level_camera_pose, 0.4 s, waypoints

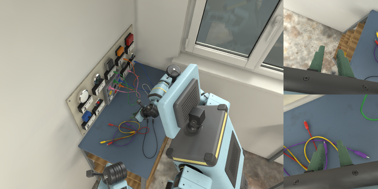R -46 1187 762, -62 73 29, 48 7 87, 28. L -177 986 269, -41 91 9, 25 1 97, 28. Base. Camera 1279, 1 78 63, 100 -1 0
R488797440438573529548507587028 L456747317459591509525501597028 B500500500

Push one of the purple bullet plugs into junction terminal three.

R483807433438570535549501587028 L456747317459591509524501597028
